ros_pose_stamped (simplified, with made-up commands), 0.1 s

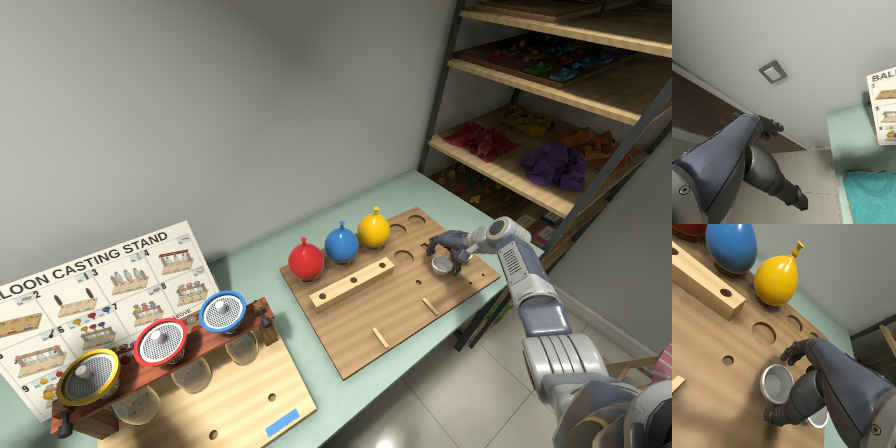R 611 -395 855, 0 0 -100, 91 40 0, 76, tips 15 1 124, 24 92 126, 6 92 125, -10 40 66, -21 39 60. L 162 683 1245, 0 -1 -100, -60 -80 0, 96, tips 15 12 123, 21 -106 124, 4 -106 125, -13 -107 122, -28 -104 102. Base. Camera 115 -10 1547, 71 -9 -70, -13 -99 0
right_pose: {position: {x: 0.6109, y: -0.3954, z: 0.8547}, orientation: {x: -0.546, y: -0.838, z: 0.001, w: 0.002}}
right_gripper: {position: 0.0758}
right_thumb: {thumb_x: 0.0152, thumb_y: 0.0011, thumb_z: 0.1242}
right_index: {index_x: 0.0242, index_y: 0.0918, index_z: 0.1258}
right_middle: {middle_x: 0.0064, middle_y: 0.0920, middle_z: 0.1254}
right_ring: {ring_x: -0.0098, ring_y: 0.0398, ring_z: 0.0663}
right_little: {little_x: -0.0214, little_y: 0.0394, little_z: 0.0598}
left_pose: {position: {x: 0.1617, y: 0.6829, z: 1.2448}, orientation: {x: 0.948, y: -0.317, z: 0.000, w: 0.002}}
left_gripper: {position: 0.0960}
left_thumb: {thumb_x: 0.0151, thumb_y: 0.0120, thumb_z: 0.1231}
left_index: {index_x: 0.0211, index_y: -0.1057, index_z: 0.1242}
left_middle: {middle_x: 0.0040, middle_y: -0.1062, middle_z: 0.1253}
left_ring: {ring_x: -0.0125, ring_y: -0.1069, ring_z: 0.1215}
left_little: {little_x: -0.0281, little_y: -0.1044, little_z: 0.1022}
base: {forward: 0.0000, left: 0.0000, turn_left: 0.000}

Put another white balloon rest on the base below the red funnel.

right_pose: {position: {x: 0.6110, y: -0.3950, z: 0.8521}, orientation: {x: -0.546, y: -0.838, z: 0.001, w: 0.001}}
right_gripper: {position: 0.0762}
right_index: {index_x: 0.0242, index_y: 0.0920, index_z: 0.1257}
right_middle: {middle_x: 0.0063, middle_y: 0.0922, middle_z: 0.1254}
right_ring: {ring_x: -0.0098, ring_y: 0.0399, ring_z: 0.0654}
right_little: {little_x: -0.0212, little_y: 0.0394, little_z: 0.0600}
left_pose: {position: {x: 0.1616, y: 0.6828, z: 1.2449}, orientation: {x: 0.948, y: -0.317, z: 0.000, w: 0.002}}
